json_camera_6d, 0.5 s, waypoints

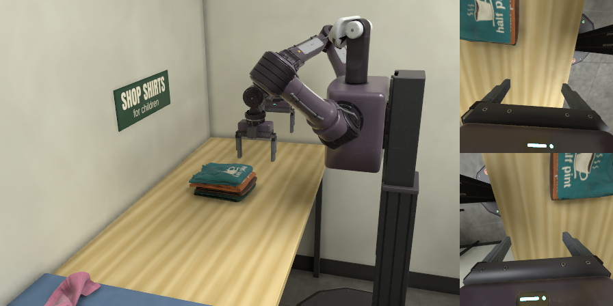R 191 -99 1778, 4 94 35, -93 -9 35, 108. L 89 10 1495, 4 94 35, 93 9 -35, 108. Base. Camera 1539, -4 -94 -35
{"right": {"position": [0.191, -0.099, 1.778], "rotation": [-0.362, 0.340, -0.868, -0.931, -0.089, 0.354], "gripper": 0.108}, "left": {"position": [0.089, 0.010, 1.495], "rotation": [0.364, -0.336, 0.868, 0.930, 0.091, -0.355], "gripper": 0.108}, "base": [0.000, 0.000, 0.000]}

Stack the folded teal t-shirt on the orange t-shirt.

{"done": true}
